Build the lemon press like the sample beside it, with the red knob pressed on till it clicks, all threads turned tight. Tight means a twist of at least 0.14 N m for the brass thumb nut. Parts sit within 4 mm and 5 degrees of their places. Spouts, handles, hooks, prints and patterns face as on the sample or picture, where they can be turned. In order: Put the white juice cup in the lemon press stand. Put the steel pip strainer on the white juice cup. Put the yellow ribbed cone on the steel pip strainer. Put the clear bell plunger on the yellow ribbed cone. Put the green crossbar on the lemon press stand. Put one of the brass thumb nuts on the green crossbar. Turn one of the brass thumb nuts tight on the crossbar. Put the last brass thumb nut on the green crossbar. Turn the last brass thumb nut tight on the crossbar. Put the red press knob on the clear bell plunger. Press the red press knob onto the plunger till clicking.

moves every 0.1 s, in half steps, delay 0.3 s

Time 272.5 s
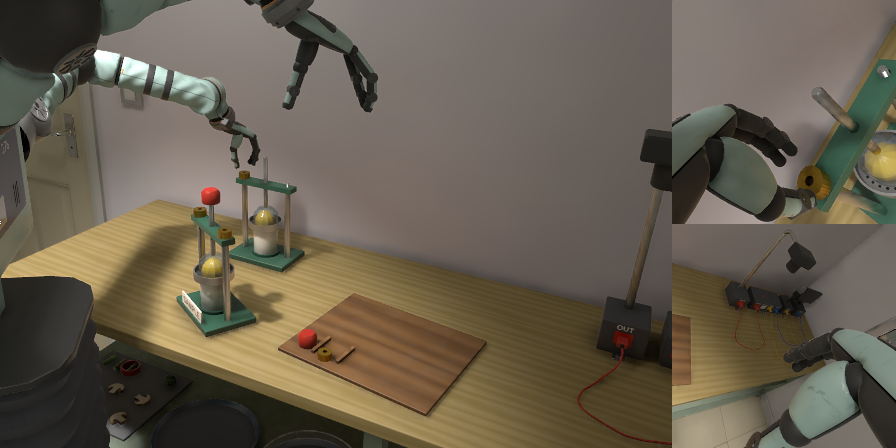C523 R498541446500600500598500518081t513490603i518589604m503590605e441511376 L446618624500600500430500428032t513483605i520438605m505438605e361555584

L498522496
L499526498
L499522498503500501500
L498512496
hold
L498496496
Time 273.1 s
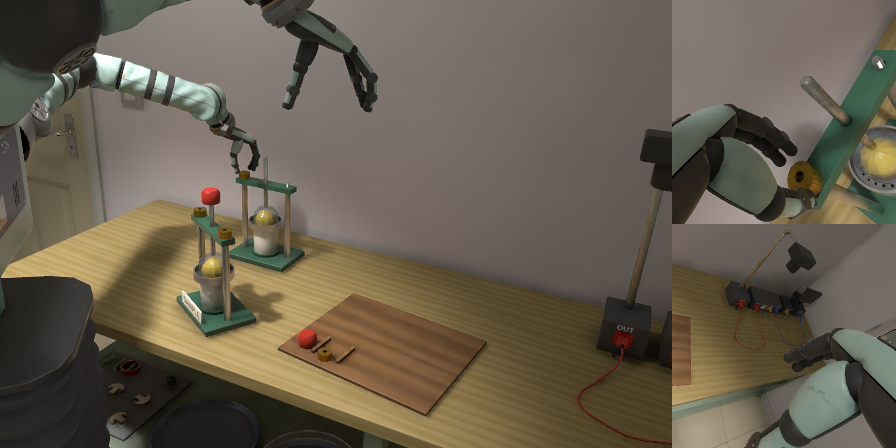C523 R498541446500600500598500518081t513490603i518589604m503590605e441511376 L446623624500600500430500428032t513483605i520438605m505438605e362558585

hold
Lt500499500i500501500m500501500
L498494496497498499500
L498494496497496499500
L496494497500494500500
L496496497500492500500
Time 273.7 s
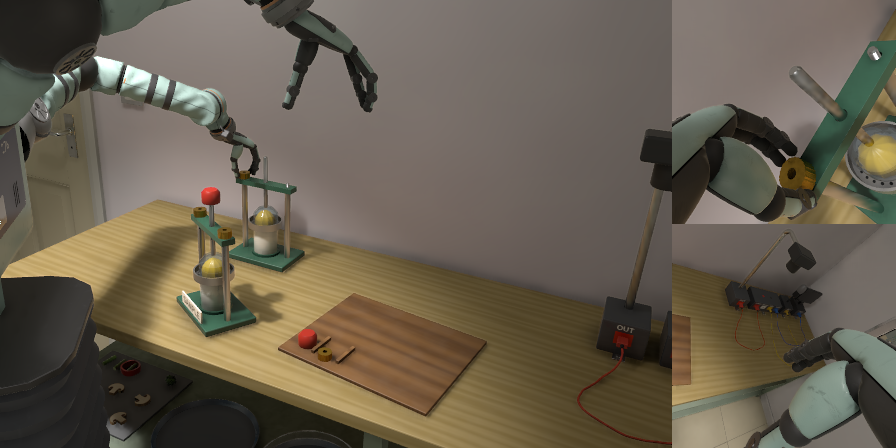C523 R498541446500600500598500518081t513490603i518589604m503590605e441511376 L446625624500600501430500428032t513483605i520438605m505438605e362558585

L498496496500490500500
L499494498502488499500
L499494498502490499500
hold
hold
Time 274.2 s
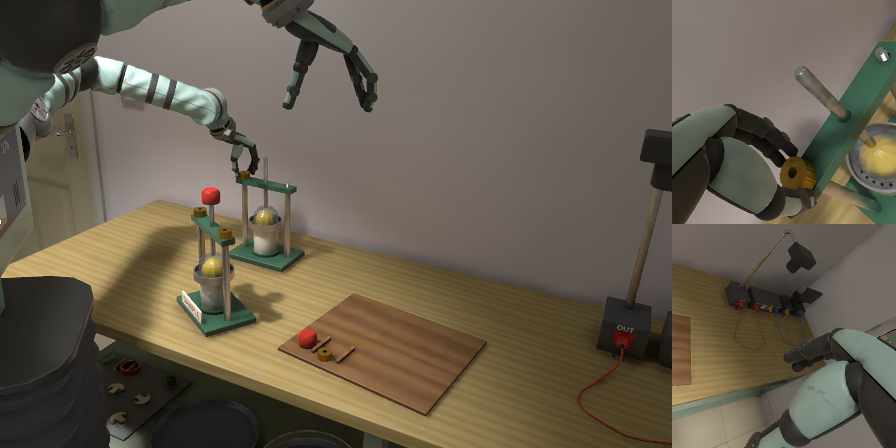C523 R498541446500600500598500518081t513490603i518589604m503590605e441511376 L446624624500600500436500423031t513482605i520439605m505439605e363558585

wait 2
L498498496500502500500t500497500i500503500m500502500
Lt500494500i500505500m500504500
L499498498500502500500i500505500m500504500
Lt500499500i500505500m500504500
L497498499i500504500m500504500
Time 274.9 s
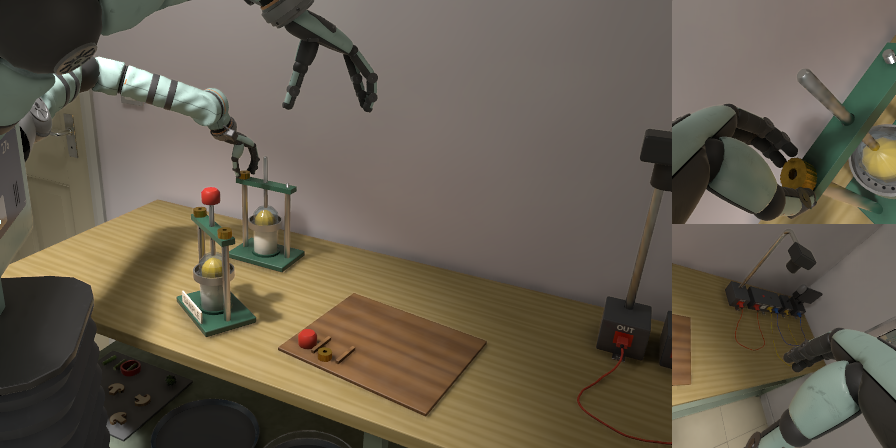C523 R498541446500600500598500518081t513490603i518589604m503590605e441511376 L446624624500600500438500422030t513482605i520440605m505439605e363558585

Li500501499m500504500
L498500496500502500500t500488497i499505499m500503499
L498500496t502476493i498510497m500507497
L498500496t503468487i498515495m500511494
L498502496500502500500t503470488m500511495
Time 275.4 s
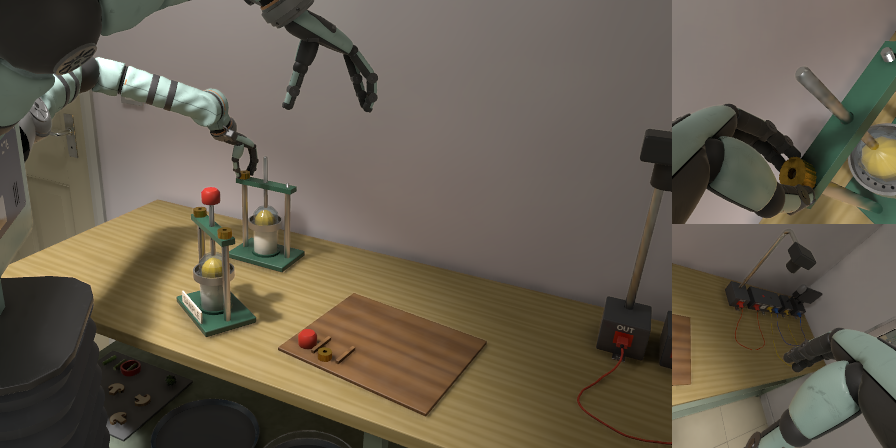C523 R498541446500600500598500518081t513490603i518589604m503590605e441511376 L446625624500600500437500422023t513480605i520445606m505445605e363558585

L499502498500508500500t503470488i497516495m500512495
L499502498500516500500
L499502498500520500500t502471488
L497502499500520500500t502473489i498515495
L497502499500518500500t502474490i498514495m499511496
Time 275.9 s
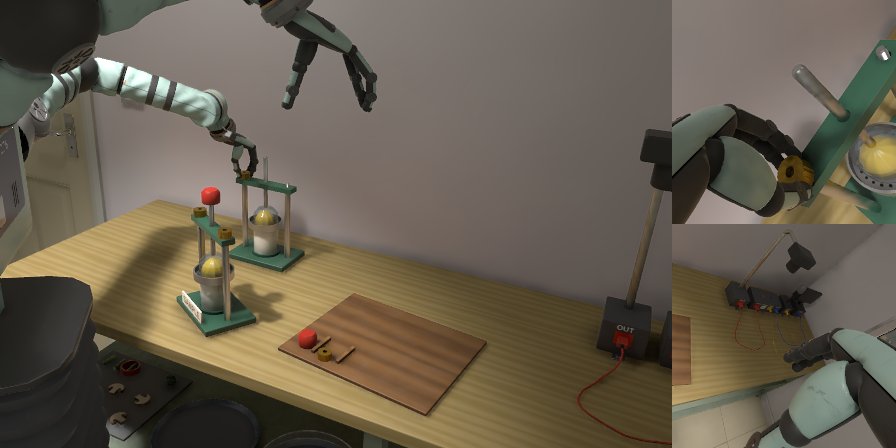C523 R498541446500600500598500518081t513490603i518589604m503590605e441511376 L446625624500600500434500425019t513477605i521446606m505445604e363558585

L497502499501518502500t501476491i498513495m500510496
L499502498501520502500t500477492m500509497
L499502498498520501500t499478492i498513496m500508497
L497502499498520501500t499477492
L497502499500520500500t499476491m500509497
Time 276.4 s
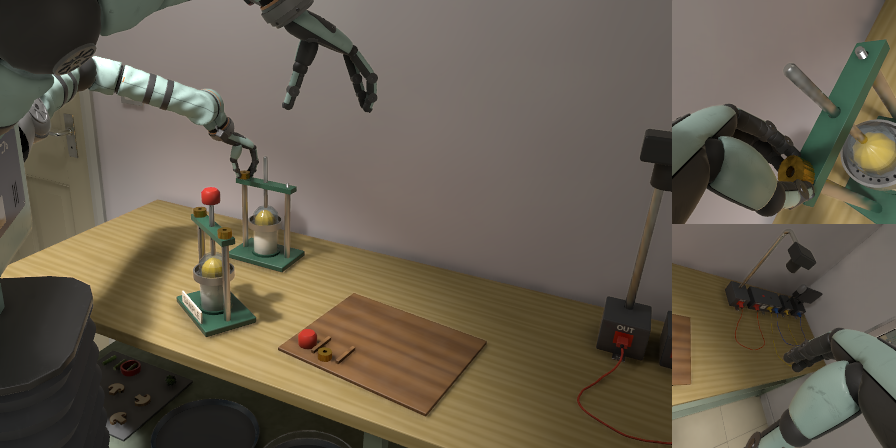C523 R498541446500600500598500518081t513490603i518589604m503590605e441511376 L446625624500600500421500438019t515477605i520445605m505445604e362558585

L499502498500520500500
L499502498500520500500
L497502499500520500500t497476491i498514495
L497502499500520500500
hold
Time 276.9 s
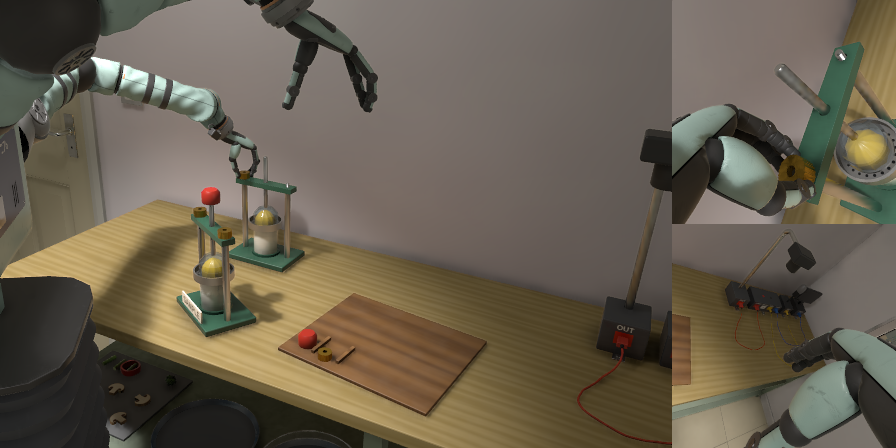C523 R498541446500600500598500518081t513490603i518589604m503590605e441511376 L446625624500600500412500453019t516477605i520445606m505446605e361559585

Lt495476491
hold
hold
L499496498500500500500
Lt494475491
